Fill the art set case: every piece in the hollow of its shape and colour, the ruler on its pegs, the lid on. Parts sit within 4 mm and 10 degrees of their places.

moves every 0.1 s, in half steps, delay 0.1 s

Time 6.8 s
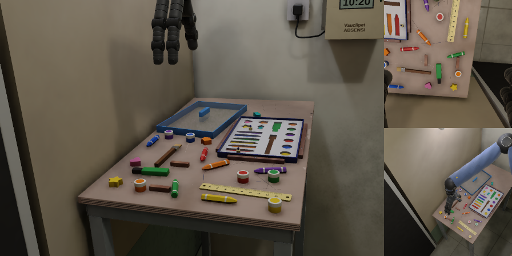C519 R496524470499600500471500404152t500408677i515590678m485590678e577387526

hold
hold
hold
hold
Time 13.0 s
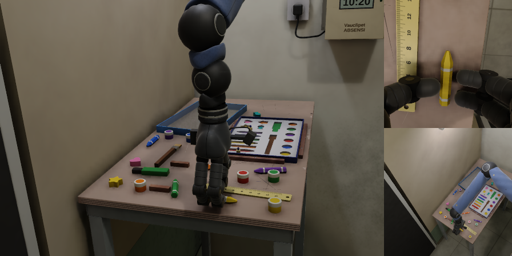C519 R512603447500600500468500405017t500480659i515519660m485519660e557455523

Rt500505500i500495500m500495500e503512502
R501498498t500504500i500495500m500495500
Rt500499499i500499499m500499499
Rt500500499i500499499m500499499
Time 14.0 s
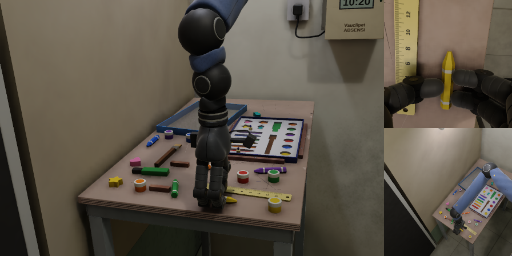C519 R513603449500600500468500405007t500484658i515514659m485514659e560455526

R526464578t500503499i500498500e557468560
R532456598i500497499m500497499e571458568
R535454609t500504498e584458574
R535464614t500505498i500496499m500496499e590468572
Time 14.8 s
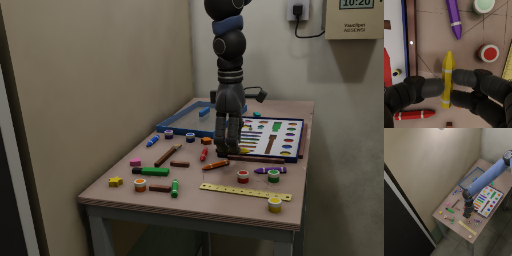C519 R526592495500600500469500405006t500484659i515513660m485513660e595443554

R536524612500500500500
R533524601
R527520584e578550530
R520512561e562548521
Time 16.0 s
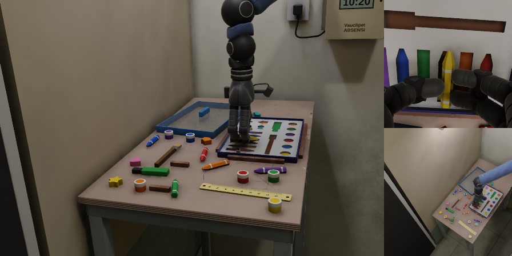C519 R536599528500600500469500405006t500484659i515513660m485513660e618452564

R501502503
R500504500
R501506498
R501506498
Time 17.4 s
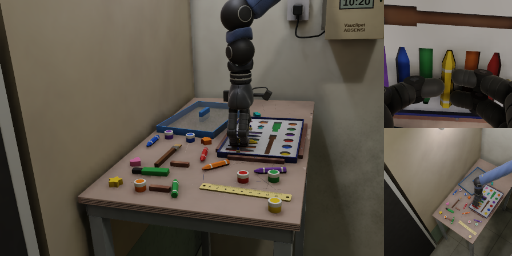C519 R535602528500600500469500405008t500483659i515514660m485514660e617453563

Rt500497500i500503500m500503500
R501494498t500499500
R501488498
R499480497500498500500t500498500i500502500m500502500
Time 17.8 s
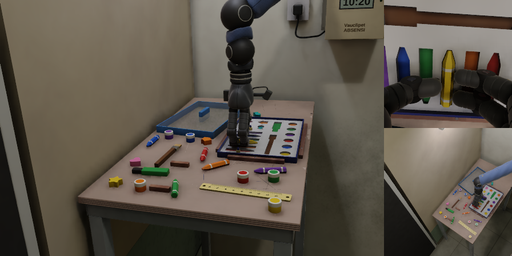C519 R535601529500600500469500405013t500481659i515517660m485517660e617453563

R490470494500490500500
R476462490500478500500m500502500
R455456485500462500500e459476487
R438458479500448500500e442474480
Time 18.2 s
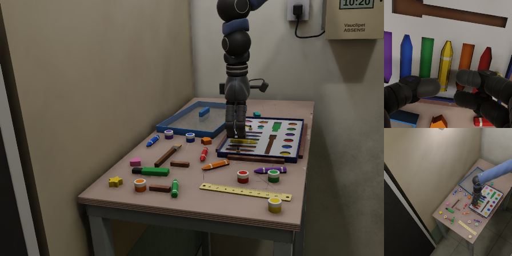C519 R531595527500600500481500402017t500479659i515519660m485519660e616450563

R420472473500436500500e421482469
R411488470500428500500e408486459
R406498470500424500500
R408500471502422501500
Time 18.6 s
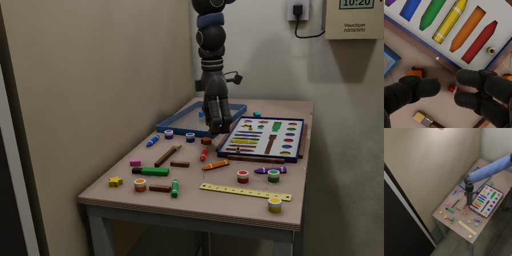C519 R510591521500600499539499408017t500479659i515519660m485519660e595445554

R411506470502422501500
R410510472499424502500
R419518472499432502500e427524447
R433520476501442503500e439530454
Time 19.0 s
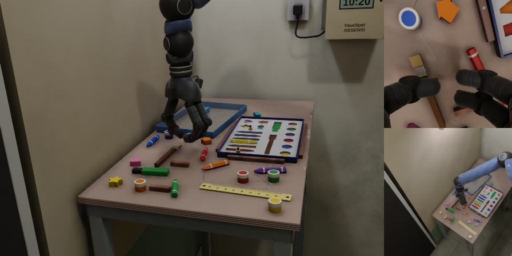C519 R490594515501600499583499444017t500479659i515519660m485519660e576446542

R452514483502458501500
R469506489502472501500
R485500494501486503500
hold
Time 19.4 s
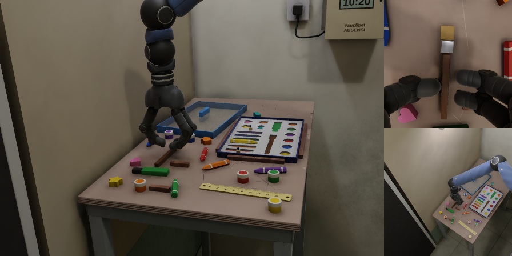C519 R482597513500600500594499465017t500479659i515519660m485519660e569448536

R503496499
hold
R502500497
R501508498
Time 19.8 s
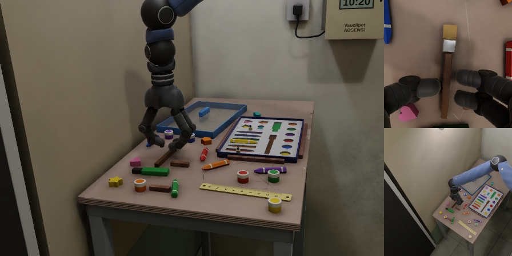C519 R482597513500600500594500465017t500479659i515519660m485519660e569448536

R501518498
R503518499
R503514499
R501510498
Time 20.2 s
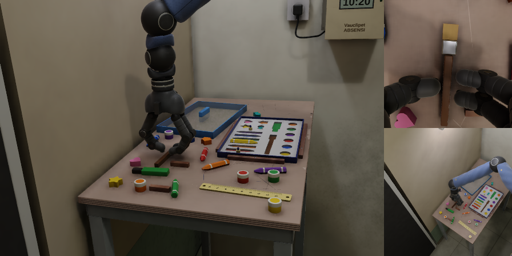C519 R482601513500600500593500464017t500479659i515519660m485519660e569451535

R502508497t500505500i500495500m500495500
R502504497t500506500
R502502497t500506500i500494500m500495500
Rt500504500i500494500m500494500
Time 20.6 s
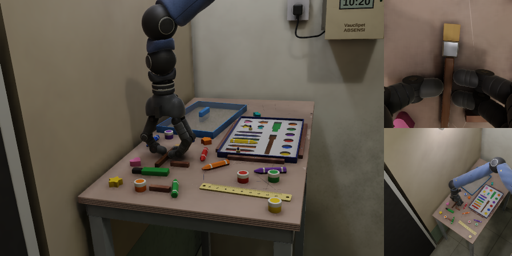C519 R482603513500600500593500465008t500484659i515515661m485515660e568452535

R501498498t500499499i500499499m500499499
Rt500501498i500498498m500498498
Rt500503497i500497497m500498497
Rt500505497m500497498
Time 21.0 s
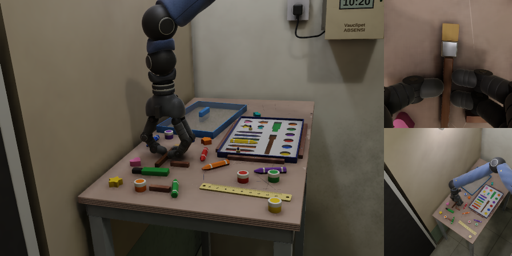C519 R482603513500600500593500465007t500483658i515513660m485514660e568452535

R502490497t500504498
R504482498i500497499
R514472499m500497499
R532464501t500503499i500497499
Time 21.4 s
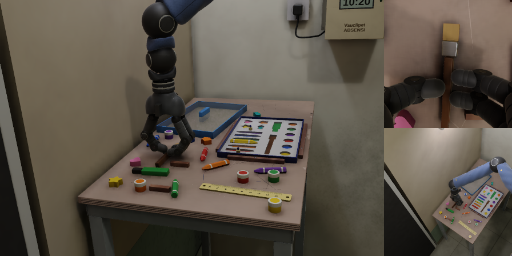C519 R483600513500600500594500465005t500485657i515512659m485513659e570450537

R552454506i500497499
R575452507t500504499m500497500
R593466509498498499500
R606484510499496497500i500496499m500497499e582508554
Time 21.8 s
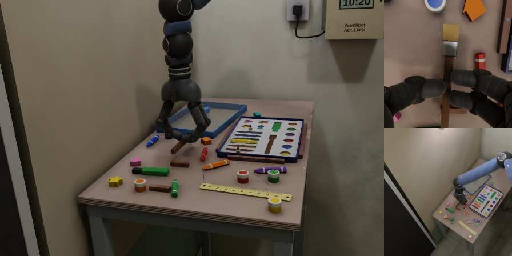C519 R499592515499600500594501465004t500485658i515512660m485512660e584443547

R609494512t500504498
R609498512498498499500m500496498
R609500509e592518545
R608498511500498500500e602526544
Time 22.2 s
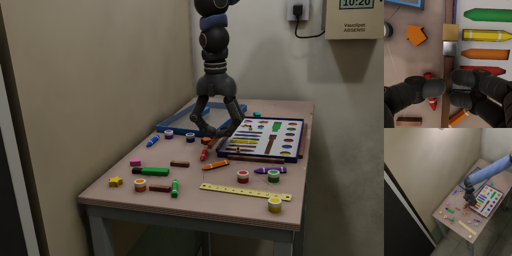C519 R523592518499600500594500467004t500485659i515512660m485512660e605446559

R609510512
R605520511499498497500
R597524509499496497500
R580522506
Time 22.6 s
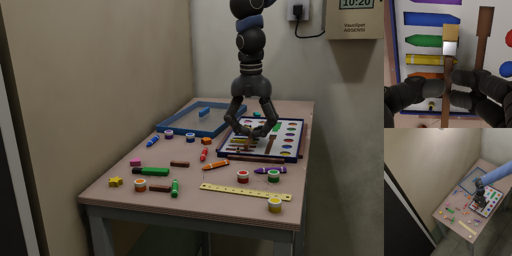C519 R546596521500600500595500469004t500485659i515512660m485512660e624450566

R560514505
R540508503
R521502501
hold
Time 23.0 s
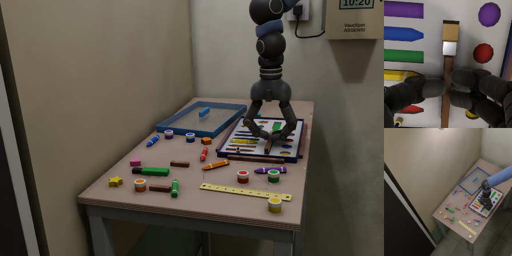C519 R555599522500600500595500469004t500485659i515512660m485512660e632451568

hold
R500498496
Re496494500
hold
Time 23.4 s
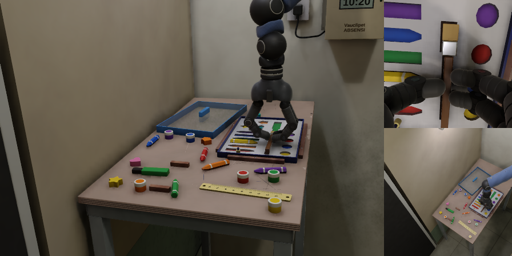C519 R556599522500600500595500469004t500485659i515512660m485512660e632450568

R500498500
R502502501
R502504501
R502504501
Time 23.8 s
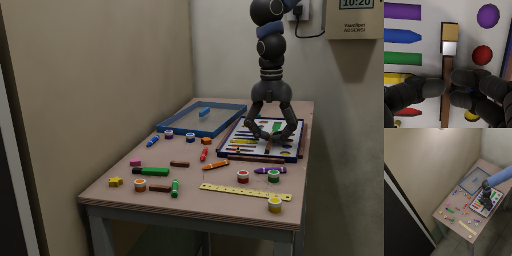C519 R555600523500600500595500469004t500485659i515512660m485512660e631450568

R501504498
R502506497
R501506498t500503499i500498499m500498499
R501502498t500500501i500499500m500499500
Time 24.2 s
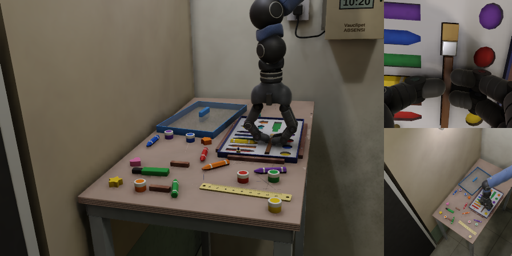C519 R555601523500600500595500469004t500485659i515512660m485512660e631451567

Rt500498500i500502500m500502500
Rt500497500i500503500m500503500
R501502498t500495500i500505500m500505500
Ri500504500m500504500
Rt500498500i500503500m500503500
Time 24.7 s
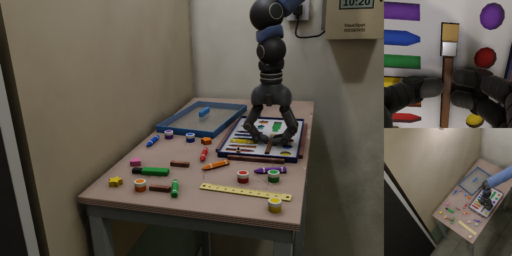C519 R555602523500600500595500469012t500481659i515516660m485516660e631452567

R502490497i500502500
R502484497
R494476494500504500500t500496500i500505500m500505500
R481466489500512500500
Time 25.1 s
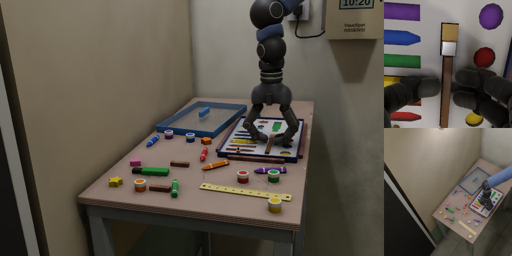C519 R555600523500600500595500469015t500480659i515518660m485518660e631451568

R461458479500522500500
R441456470500532500500
R424466459500544500500
R409484453502554501500e413504474
